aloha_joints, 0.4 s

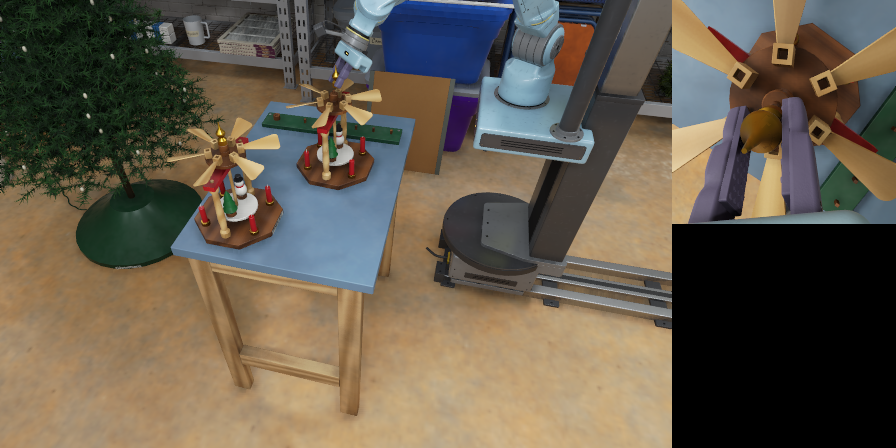R joints -60 34 -35 94 -121 -35 -36, 559 392 1023, 40 39 -83, 69 -72 0, 19. Torso joints 489. Base. Camera 261 1422 1580, 20 -68 -71, -96 -27 -2
[-1.049, 0.596, -0.605, 1.637, -2.116, -0.617, -0.636, 0.27, 0.489, 0.000, 0.000, 0.000]

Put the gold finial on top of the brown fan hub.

[-1.039, 0.619, -0.596, 1.617, -2.110, -0.614, -0.641, 0.01, 0.489, 0.000, 0.000, 0.000]
